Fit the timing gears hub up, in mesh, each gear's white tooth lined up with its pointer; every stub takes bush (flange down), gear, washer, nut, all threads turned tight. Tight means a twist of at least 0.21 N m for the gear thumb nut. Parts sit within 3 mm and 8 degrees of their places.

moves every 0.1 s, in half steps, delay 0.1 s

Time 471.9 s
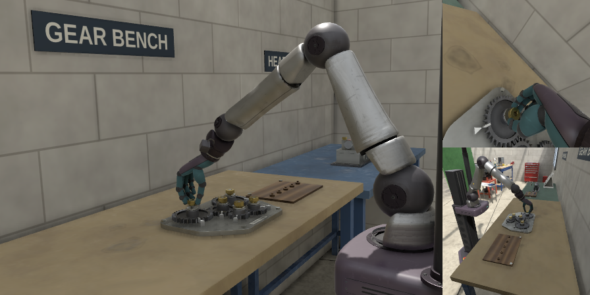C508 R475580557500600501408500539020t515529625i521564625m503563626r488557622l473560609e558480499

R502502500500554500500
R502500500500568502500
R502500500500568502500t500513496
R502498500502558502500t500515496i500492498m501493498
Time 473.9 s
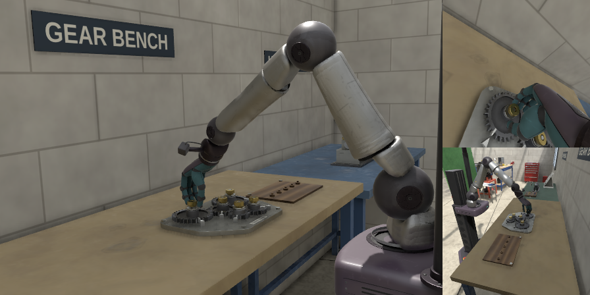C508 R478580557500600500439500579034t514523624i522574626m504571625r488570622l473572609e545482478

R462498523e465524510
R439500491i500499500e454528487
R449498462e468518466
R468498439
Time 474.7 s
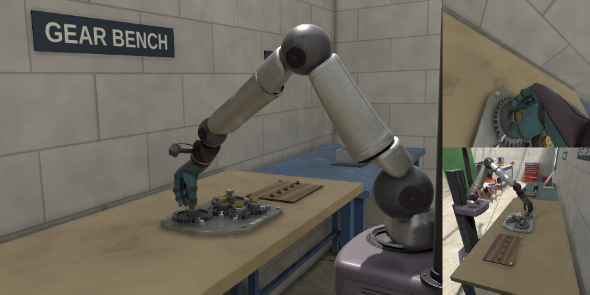C508 R473580552500600501438499579031t516525624i521569626m505573626r488574622l473572609e542484475

R541500553m499494499r500497499
R502500550m499493498r500499500
R463500527i499495499m500498499
R441500493
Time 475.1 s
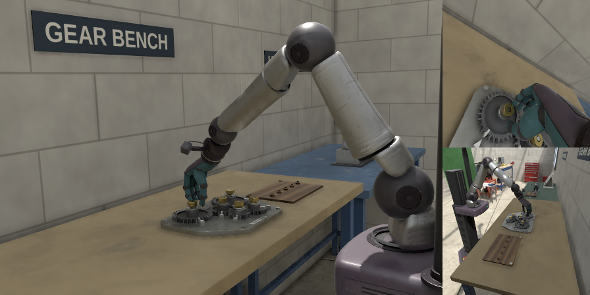C508 R478580560500600500439500579031t515524624i521570626m504569625r488570622l473572609e545482480

R449500462
R468498439t506505500i500501500
R502498447t508510499
R541500475t503505499
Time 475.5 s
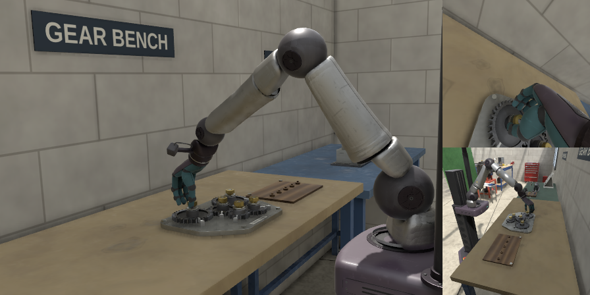C508 R470581554500600500439500579032t515522624i521570625m504569625r488570622l473572609e540485477

R562498513t500501500
R563500541
R542500551m499494499
R502500550t499499500i499496500m499494499
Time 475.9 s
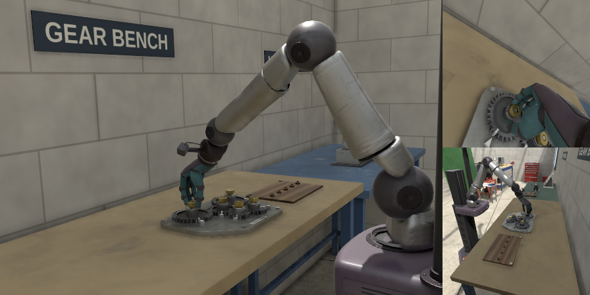C508 R478580556500600501438499579034t516524624i522575626m504572625r488571622l473572609e545482477

R463500527i499494499m500499500
R439500495i500498500
R449500462
R468498439t506506500i500501500
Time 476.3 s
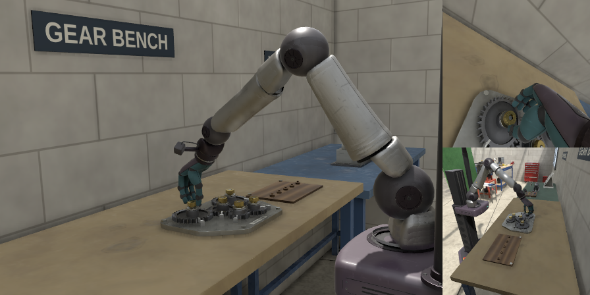C508 R474581560501600500439500579038t508517624i521569625m504569625r488570622l473572609e542484481

R504498447t508510500
R541500475
R562498513t500501500
R563500541t499499500
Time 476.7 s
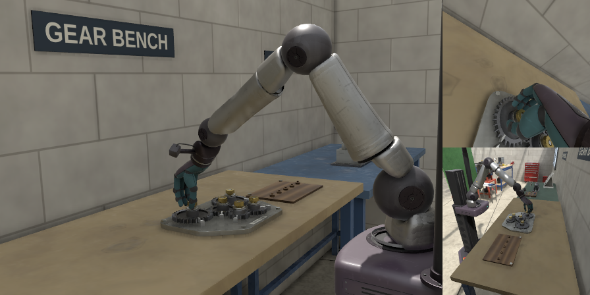C508 R473580552500600501438499579031t516525624i521570625m505572626r488573622l473572609e542483475

R542500551r500497499
R502500550m499494499r500499500
R463500527i500494500m500499500e463526513
R439500493i500498500e454530487
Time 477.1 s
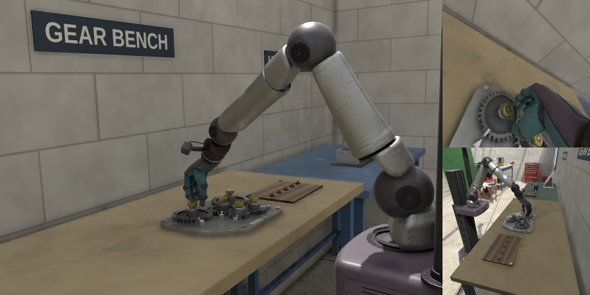C508 R478581560500600500439500579031t515524624i521570625m504569625r488570622l473572609e545482481

R447500462
R468498439t505506500i500501500
R504498447t507510500i500501500
R544498477t502504500
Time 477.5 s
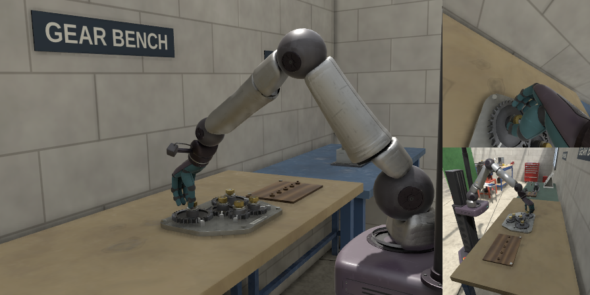C508 R470581554500600500439500579032t514523625i521569625m504570625r488570622l473572609e540485477

R560498511
R563500541t499499500r500498499
R554500546r500498499
R536500534m499493498
